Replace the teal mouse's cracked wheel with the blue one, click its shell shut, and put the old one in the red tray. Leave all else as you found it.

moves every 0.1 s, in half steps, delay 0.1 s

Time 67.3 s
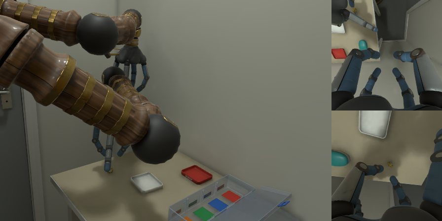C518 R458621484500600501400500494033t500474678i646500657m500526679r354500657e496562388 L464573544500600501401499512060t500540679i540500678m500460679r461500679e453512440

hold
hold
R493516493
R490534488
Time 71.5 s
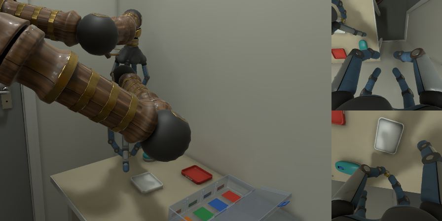C518 R475619483509600501401509493018t500482678i616500677m500520679r384500677e502556384 L464573544500600501401499512060t500540679i540500678m500460679r461500679e453512440

R593478504502498486500e524466492
R594478506503498484500
R594478506501500484500
R592476506501500484500
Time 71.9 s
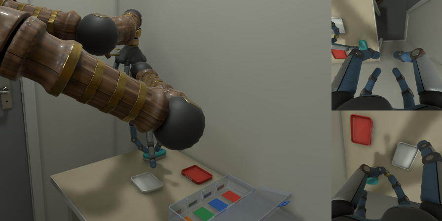C518 R497614484519598502402519491018t500482678i616500677m500520679r384500677e508548381 L464573544500600501401499512060t500540679i540500678m500460679r461500679e453512440

R591476504503498484500
R585482503502498486500
R566498504502498490500
R546514504501500494500
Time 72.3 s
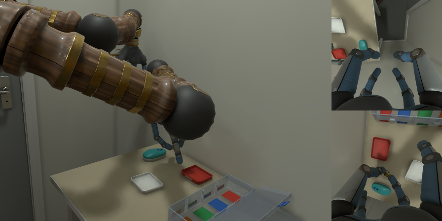C518 R518610485529596503405530490018t500482678i616500677m500520679r384500677e511542380 L464573544500600501401499512060t500540679i540500678m500460679r461500679e453512440

R526526503501500496500
R510528500
R502518500
hold
